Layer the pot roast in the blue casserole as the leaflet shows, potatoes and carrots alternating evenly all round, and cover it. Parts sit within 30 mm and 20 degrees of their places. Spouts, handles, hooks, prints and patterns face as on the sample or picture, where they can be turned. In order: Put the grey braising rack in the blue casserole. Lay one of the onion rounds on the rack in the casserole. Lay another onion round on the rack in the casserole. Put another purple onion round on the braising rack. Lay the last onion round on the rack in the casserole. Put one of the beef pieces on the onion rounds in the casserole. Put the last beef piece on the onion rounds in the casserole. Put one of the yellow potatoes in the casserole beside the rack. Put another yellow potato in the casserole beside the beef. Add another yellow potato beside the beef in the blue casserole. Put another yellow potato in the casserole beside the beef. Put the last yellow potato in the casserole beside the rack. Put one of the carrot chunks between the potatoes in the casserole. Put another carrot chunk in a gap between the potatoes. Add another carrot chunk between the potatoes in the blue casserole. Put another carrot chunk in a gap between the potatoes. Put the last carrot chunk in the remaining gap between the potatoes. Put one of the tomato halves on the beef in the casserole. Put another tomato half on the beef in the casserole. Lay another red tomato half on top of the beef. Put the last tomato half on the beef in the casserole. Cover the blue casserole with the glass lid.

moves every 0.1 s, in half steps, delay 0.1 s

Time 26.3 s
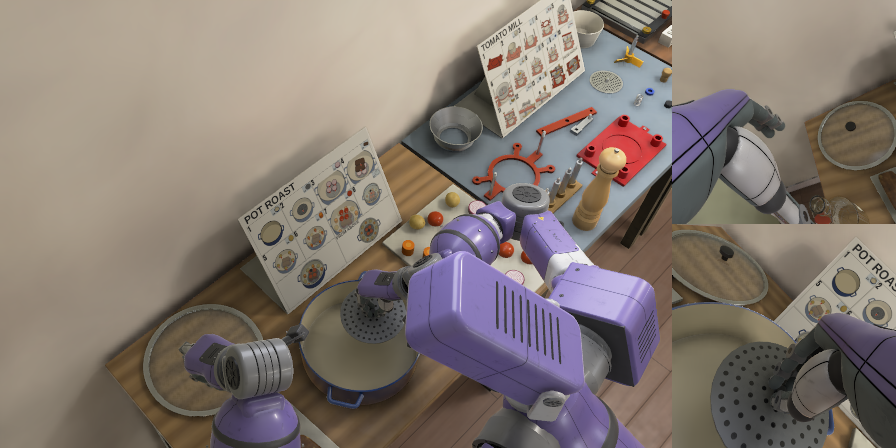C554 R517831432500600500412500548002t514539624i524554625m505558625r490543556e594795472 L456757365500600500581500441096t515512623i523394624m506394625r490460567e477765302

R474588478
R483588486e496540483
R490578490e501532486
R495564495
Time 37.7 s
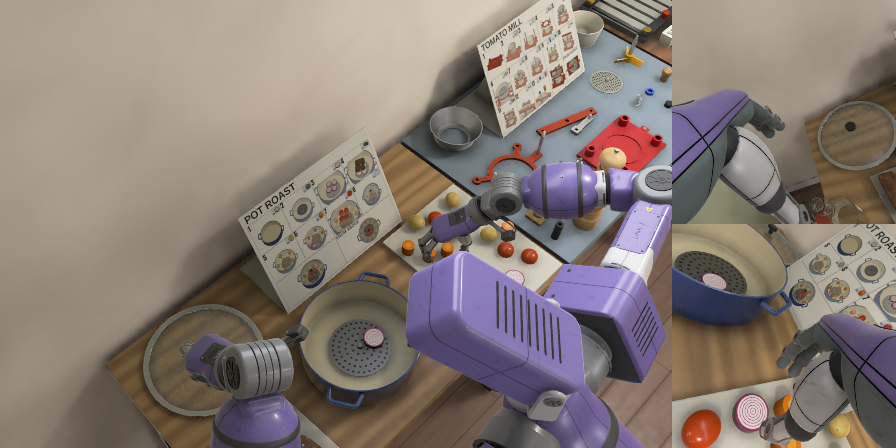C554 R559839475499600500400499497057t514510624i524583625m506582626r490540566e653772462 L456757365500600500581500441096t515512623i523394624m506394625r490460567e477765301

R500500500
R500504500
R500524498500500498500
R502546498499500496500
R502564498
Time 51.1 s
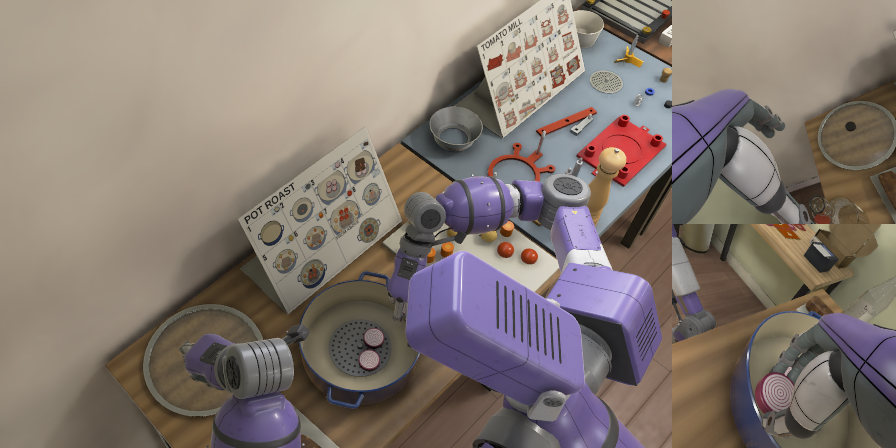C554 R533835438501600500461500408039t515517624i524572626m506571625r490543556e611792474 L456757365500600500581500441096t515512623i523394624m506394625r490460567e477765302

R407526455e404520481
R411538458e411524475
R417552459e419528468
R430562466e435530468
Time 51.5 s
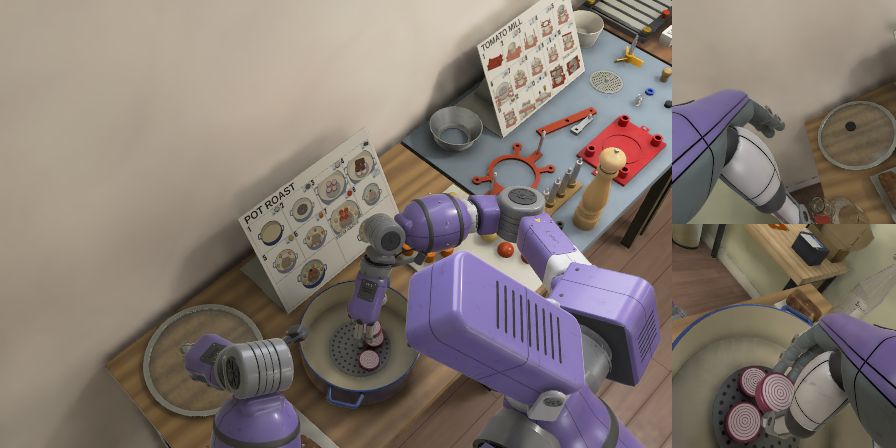C554 R514840428501600499461500408039t515517624i524572626m506571625r490543556e590797470 L456757365500600500581500441096t515512623i523394624m506394625r490460567e477765301

R456566478e461532473
R476562489e480528479
R489546495
R496526499
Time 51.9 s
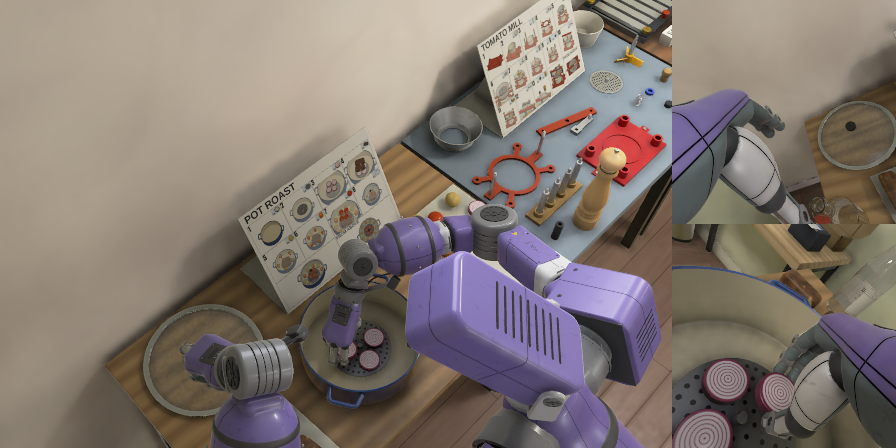C554 R502854423501600500461500408039t515517624i524572626m506571625r490543556e579803464 L456757365500600500581500441096t515512623i523394624m506394625r490460567e477765301

R500512500
hold
hold
hold
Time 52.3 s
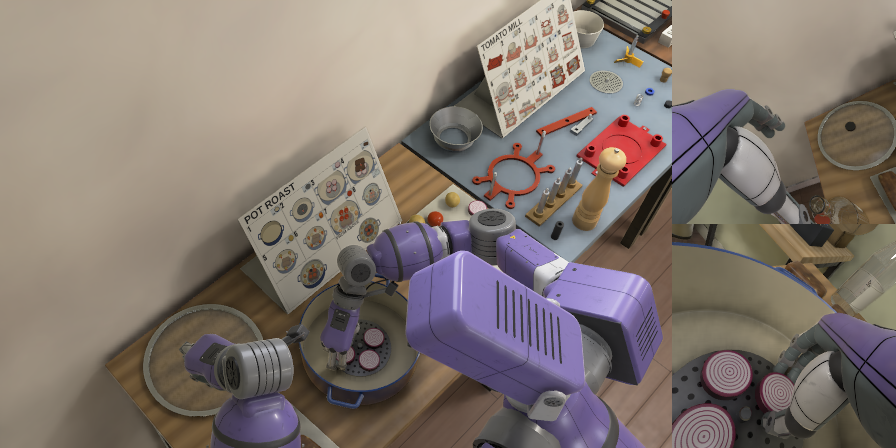C554 R502857422500600500461500408039t515517624i524572626m506571625r490543556e579805463 L456757365500600500581500441096t515512623i523394624m506394625r490460567e477765301

R500498500t501505500i499498500m500498500
R498496502498500500500t499500500i500499500m500499500
Rt500499500i500501500m500501500
R500494500t500499500i500502500m500502500
R502480500t500498500i500503500m500503500
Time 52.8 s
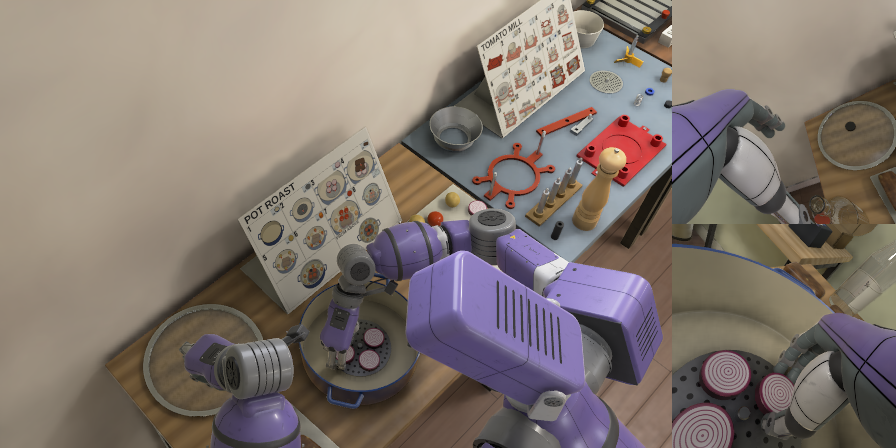C554 R502857422500600499461499408041t515516625i524572626m506572625r490543556e579805463 L456757365500600500581500441096t515512623i523394624m506394625r490460567e477765301

R505464507502502500500t500498500i500503500m500503500
R518446520502504500500t500493500i500509500m500508500r500498504
R533432538500506500500t500496500i500507500m500508500r500499505
R547436557500510500500t500498500r500499505
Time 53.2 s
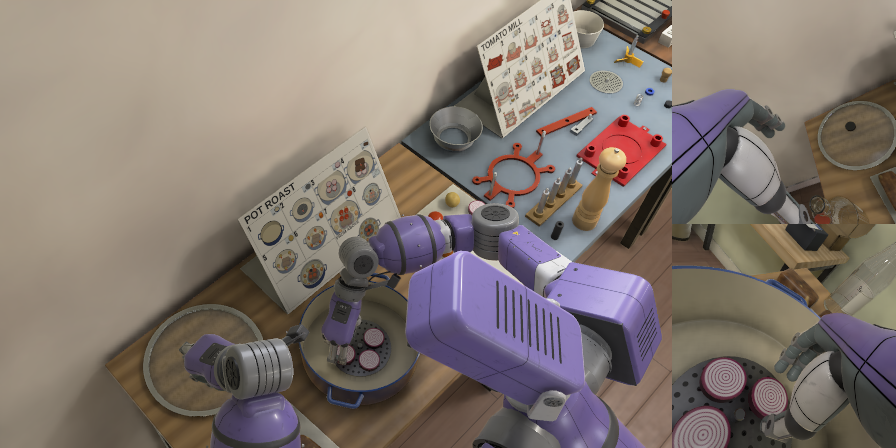C554 R503849424500600500460500408049t515513625i524578626m506577626r490543557e581802465 L456757365500600500581500441096t515512623i523394624m506394625r490460567e477765301

R558448570500514500500r500499506e574464535
R568460580498516500500
R572472583498518498500r500499504
R572482585500518498500
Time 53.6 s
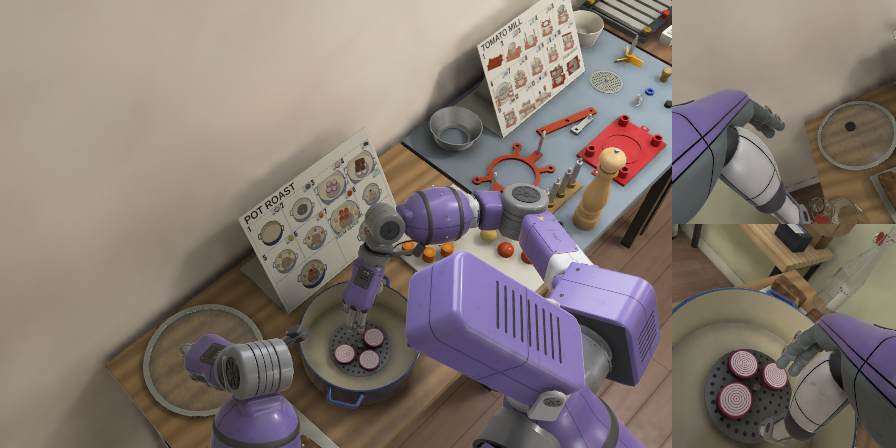C554 R515838438499600500452499413056t515511625i524582626m506583626r490541564e596795472 L456757365500600500581500441096t515512623i523394624m506394625r490460567e477765301

R570488583500518498500
R572492583500520500500
R573496586500522500500e582470499
R573500586500522500500
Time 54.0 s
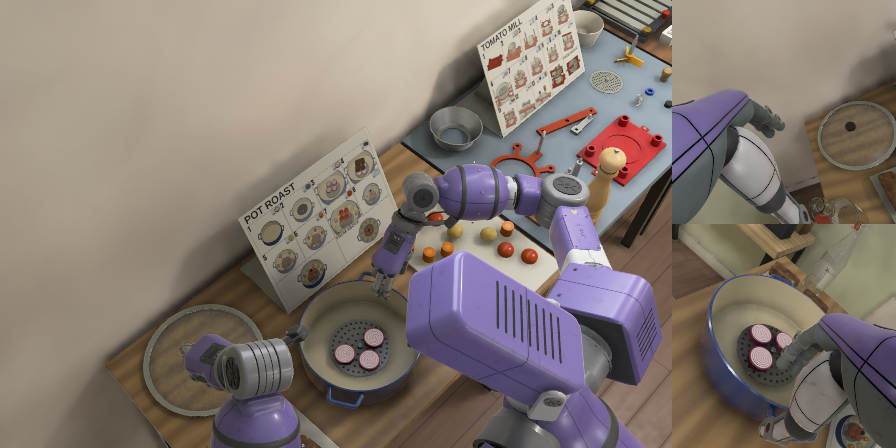C554 R531834456500600499440499420056t515511625i524582626m506583626r490540566e616791474 L456757365500600500581500441096t515512623i523394624m506394625r490460567e477765301

R572502585500522498500
R572502585500522498500
R573502588500522498500
R573502586500522500500
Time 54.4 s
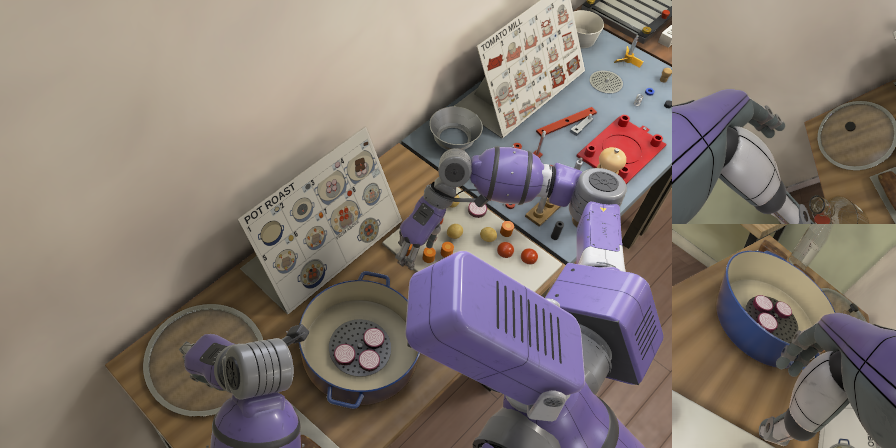C554 R546834475500600500427500431056t515511625i524582626m506583626r490540566e631785472 L456757365500600500581500441096t515512623i523394624m506394625r490460567e477765301

R570502583500522500500
R572502585500522500500
R572504585500520498500
R572506583500518498500
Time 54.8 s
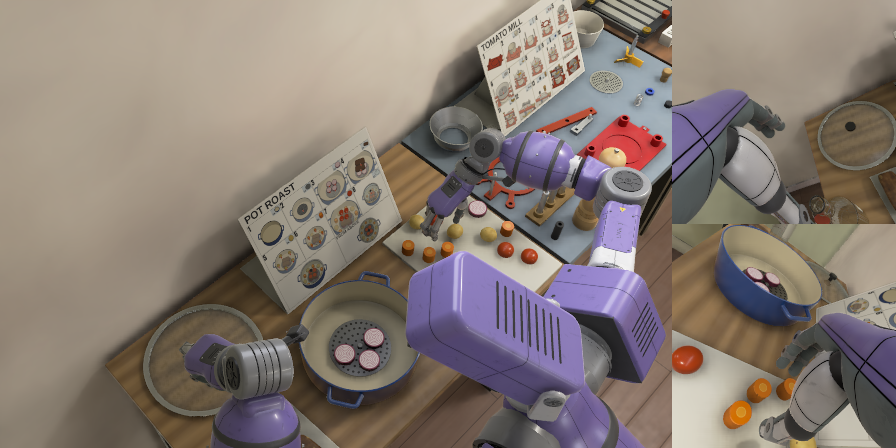C554 R562835493499600499417499444056t515511625i524582626m506583626r490540566e640780469 L456757365500600500581500441096t515512623i523394624m506394625r490460567e477765301

R572506583500518500500
R572510583500518500500
R567514580502516498500
R554520563502512498500
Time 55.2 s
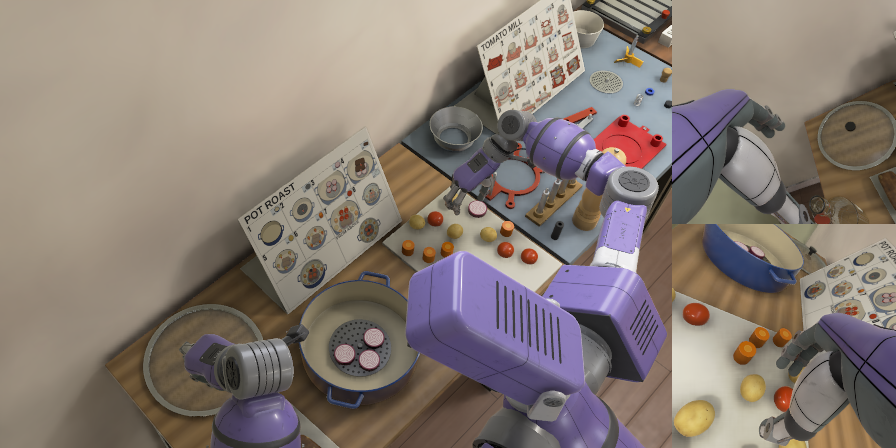C554 R578836511499600499410499456056t515511625i524582626m506583626r490540566e642780469 L456757365500600500581500441096t515512623i523394624m506394625r490460567e477765301

R536522543500508498500e482506506
R518514522
R505504507
R502502500
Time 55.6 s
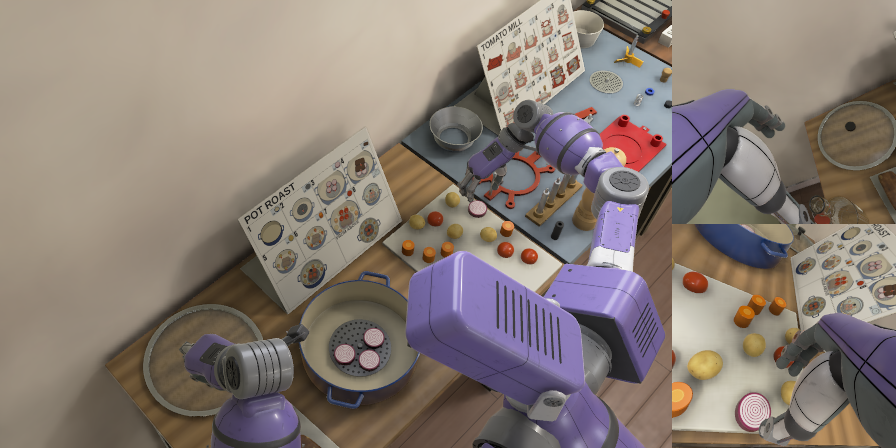C554 R586840521500600499407499462056t515511625i524582626m506583626r490540566e638782470 L456757365500600500581500441096t515512623i523394624m506394625r490460567e477765301

hold
R500500500
R498504500
R498522500
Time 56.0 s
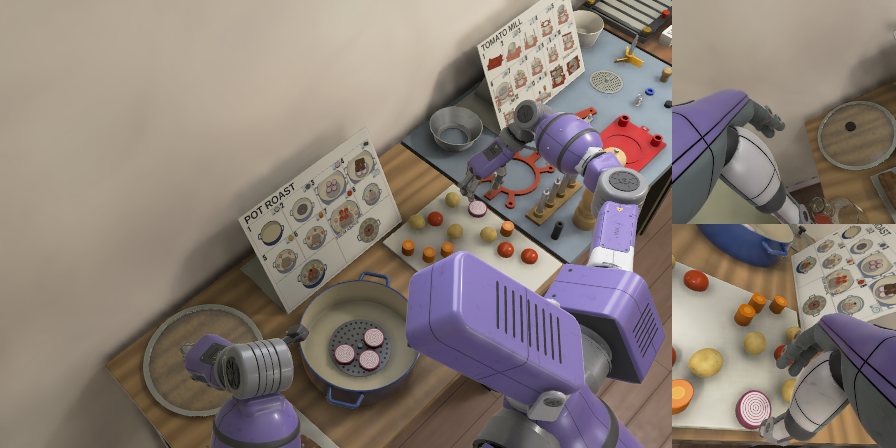C554 R586840522500600499407500462056t515511625i524582626m506583626r490540566e639782470 L456757365500600500581500441096t515512623i523394624m506394625r490460567e477765301

R498546500502500500500
R498562500
R500566500
R500554500
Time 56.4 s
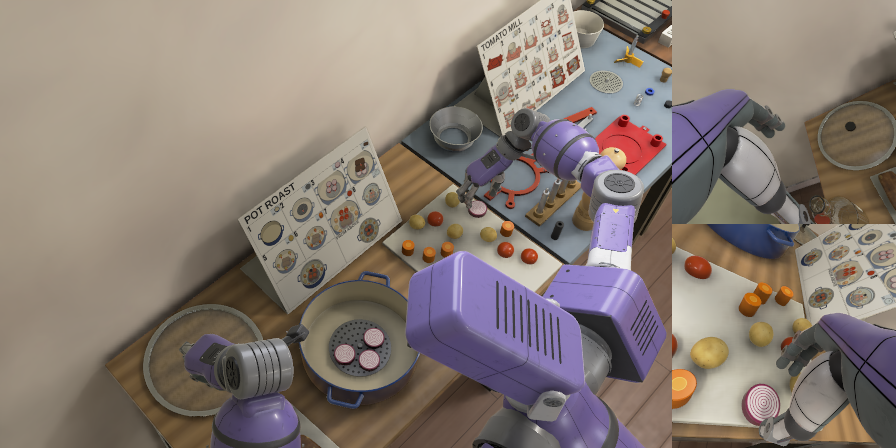C554 R586847522500600500407500462056t515511625i524582626m506583626r490540566e637784470 L456757365500600500581500441096t515512623i523394624m506394625r490460567e477765301

R500538500
R500518502
hold
hold
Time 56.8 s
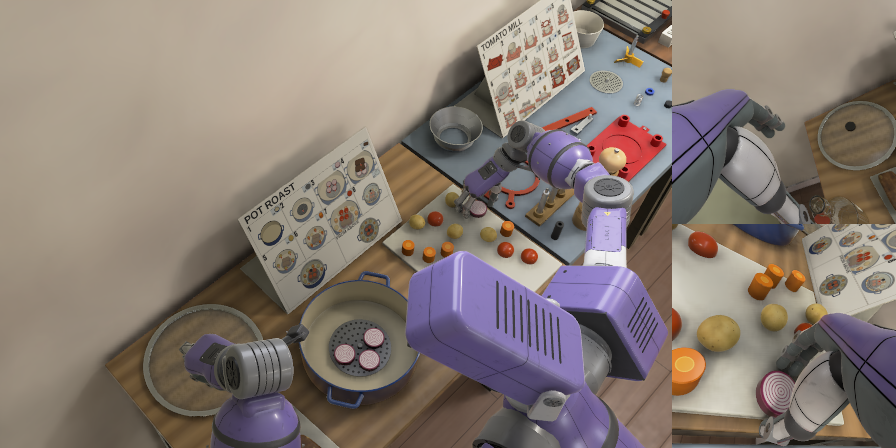C554 R586857522500600500407500462056t515511625i524582626m506583625r490540566e635788470 L456757365500600500581500441096t515512623i523394624m506394625r490460567e477765301

hold
Rt500505500i499495500m500495500
hold
Ri500495500m500495500
Rt500504500i500494500m500495500
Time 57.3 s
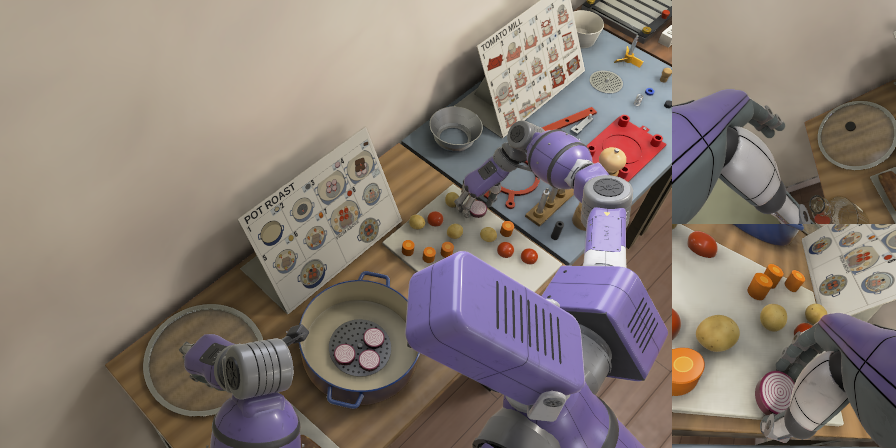C554 R586857522500600500407500462049t515515625i524579626m506578625r490540566e634788470 L456757365500600500581500441096t515512623i523394624m506394625r490460567e477765301

Rt500504500i500494500m500495500
Rt500504500i500493500m500495500
Rt500499500i500498500m500495500
Rt500504499i500497499m500499499
Rt501509499i499496499m500498499r500500498
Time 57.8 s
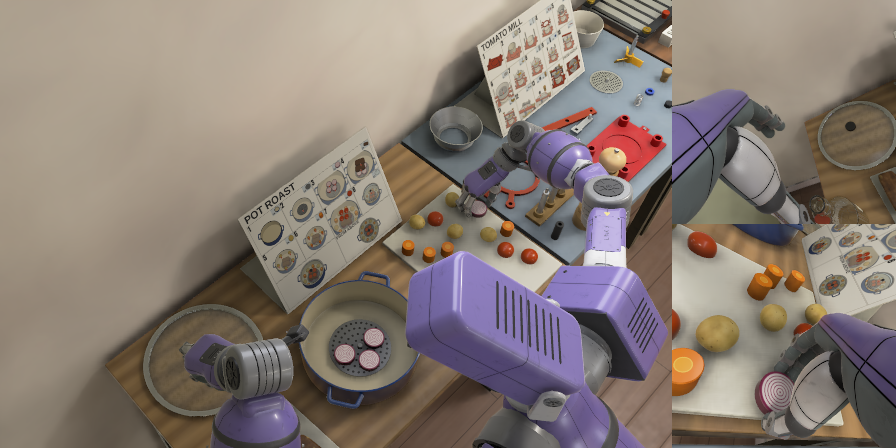C554 R586857522500600500407500462042t515516625i524574626m506572626r490540566e634788470 L456757365500600500581500441096t515512623i523394624m506394625r490460567e477765301

Rt501511499i499496499r500500497
R498488498t501510499i499494499m500496499
R495464495m500495499r500500497
R490448490r500500497
R485448482m500496499
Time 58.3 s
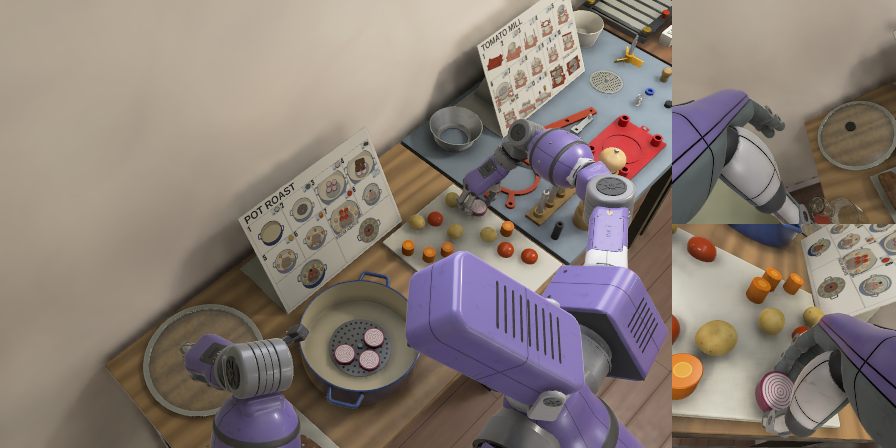C554 R586854521500600500407500462039t515518625i524573626m506573625r490540563e636787470 L456757365500600500581500441096t515512623i523394624m506394625r490460567e477765301

R483462484r500500497
R492482492
Rr500501497
hold
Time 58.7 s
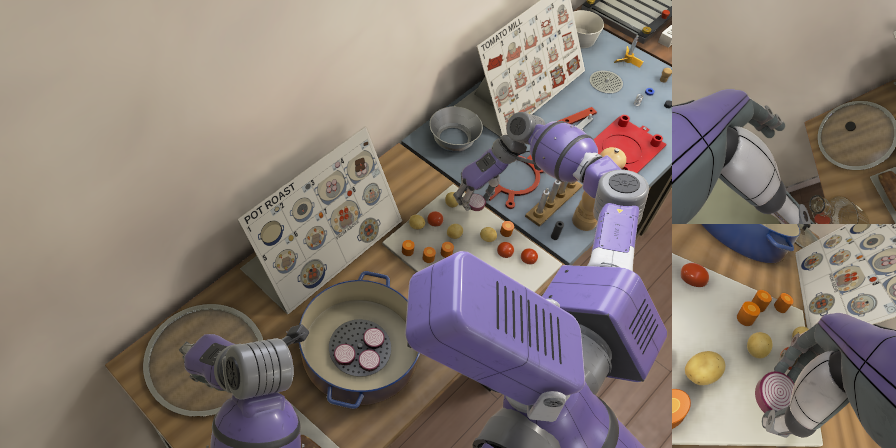C554 R583846518500600501407500462039t515518625i524573625m506572625r490540559e640783469 L456757365500600500581500441096t515512623i523394624m506394625r490460567e477765301

hold
R483484482t500509498r500501499
R467468464498500500500
R449460444
